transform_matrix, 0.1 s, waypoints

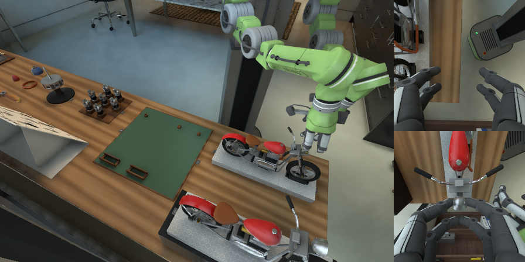R 618 35 213, 9 20 -98, -91 41 0, 19, tips 18 -17 146, 18 18 146, -18 6 142, -18 -5 142. L 471 113 133, -10 -22 -97, -91 42 0, 71, tips 19 44 146, 18 -43 147, -18 -43 147, -18 44 147. Base. Camera 989 -327 689, -66 1 -75, -1 100 2
right matrix: -0.397 -0.913 0.094 0.618 -0.890 0.409 0.200 0.035 -0.222 -0.004 -0.975 0.213; gripper: 0.019; thumb: 0.018 -0.017 0.146; index: 0.018 0.018 0.146; middle: -0.018 0.006 0.142; ring: -0.018 -0.005 0.142
left matrix: -0.407 -0.908 -0.100 0.471 -0.881 0.419 -0.220 0.113 0.241 -0.001 -0.970 0.133; gripper: 0.071; thumb: 0.019 0.044 0.146; index: 0.018 -0.043 0.147; middle: -0.018 -0.043 0.147; ring: -0.018 0.044 0.147
base: 0.000 0.000 0.000

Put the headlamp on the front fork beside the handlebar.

right matrix: -0.397 -0.913 0.094 0.618 -0.891 0.408 0.200 0.037 -0.221 -0.005 -0.975 0.209; gripper: 0.005; thumb: 0.018 0.000 0.139; index: 0.018 -0.006 0.135; middle: -0.018 -0.006 0.136; ring: -0.018 0.006 0.136
left matrix: -0.405 -0.908 -0.109 0.472 -0.881 0.419 -0.221 0.113 0.246 0.007 -0.969 0.132; gripper: 0.070; thumb: 0.018 0.044 0.147; middle: -0.018 -0.044 0.147
